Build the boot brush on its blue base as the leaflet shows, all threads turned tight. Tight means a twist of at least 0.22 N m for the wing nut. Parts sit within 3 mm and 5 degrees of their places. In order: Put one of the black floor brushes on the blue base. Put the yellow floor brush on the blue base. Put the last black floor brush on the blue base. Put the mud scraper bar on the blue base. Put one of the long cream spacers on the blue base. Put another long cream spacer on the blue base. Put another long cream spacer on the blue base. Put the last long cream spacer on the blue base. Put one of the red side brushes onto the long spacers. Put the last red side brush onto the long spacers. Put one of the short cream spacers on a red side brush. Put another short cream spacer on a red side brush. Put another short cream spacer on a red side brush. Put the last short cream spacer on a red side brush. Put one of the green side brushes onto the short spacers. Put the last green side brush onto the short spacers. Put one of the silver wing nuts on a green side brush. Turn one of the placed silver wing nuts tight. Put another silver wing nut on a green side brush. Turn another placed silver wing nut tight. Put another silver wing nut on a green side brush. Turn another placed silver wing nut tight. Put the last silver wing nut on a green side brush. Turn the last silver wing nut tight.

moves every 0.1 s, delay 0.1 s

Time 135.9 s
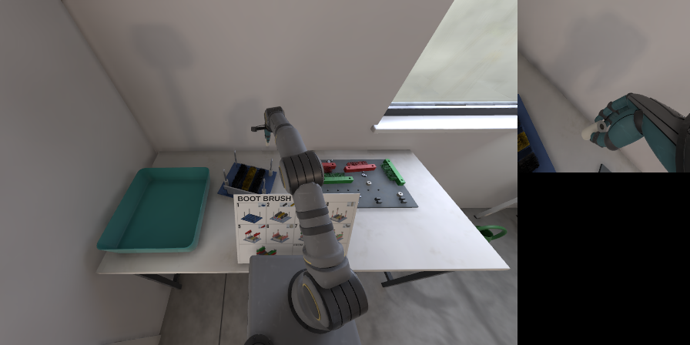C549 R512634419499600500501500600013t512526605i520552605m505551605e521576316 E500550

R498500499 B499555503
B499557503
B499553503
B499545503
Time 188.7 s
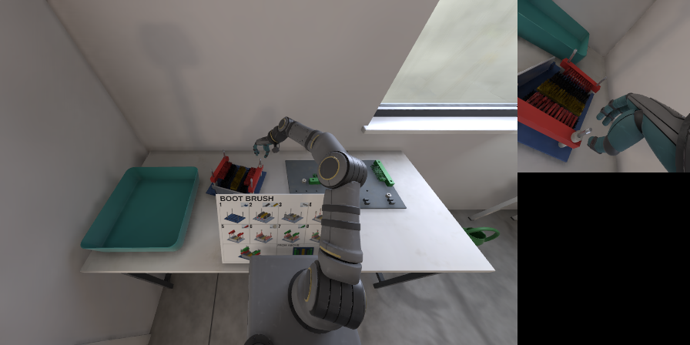C549 R505645403498600500415499552029t513518604i521560605m505560605e551580320 E500550

R550505493500511500500
R560511492500514500500
R566515491500515500500
R568516491500516500500
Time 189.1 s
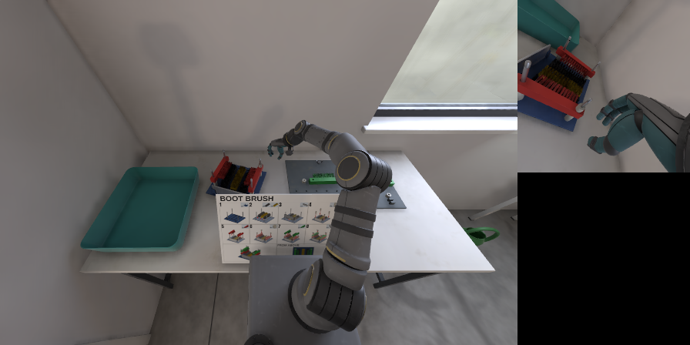C549 R524646401498600501424498564029t513518604i521560605m505560605e559574314 E500550

R568516491499516500500
R568516491499516499500
R568516491499515499500
R567515491500515499500
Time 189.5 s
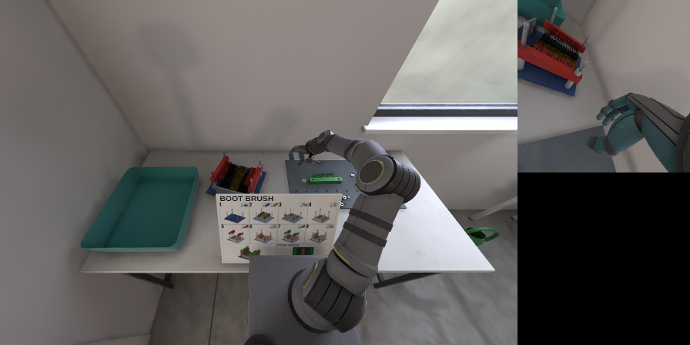C549 R549652397499600500438499579029t513518604i521560605m505560605e568573308 E500550

R568516491500516500500
R567516491500516500500
R567515491500516500500
R567515491500516499500
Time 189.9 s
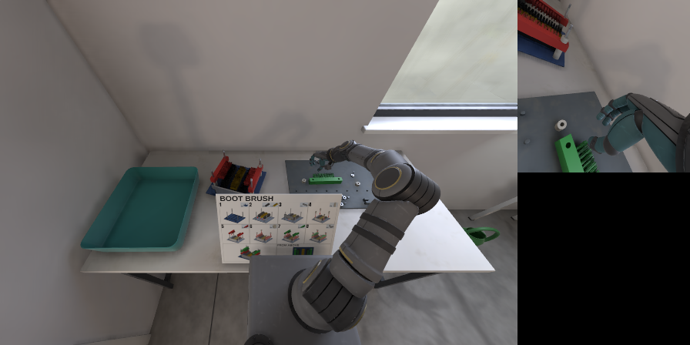C549 R577659394498600500458499591029t513518604i521560605m505560605e578576303 E500550

R568515492500516499500
R568516491499515499500
R567516491500515500500
R567516491500516500500
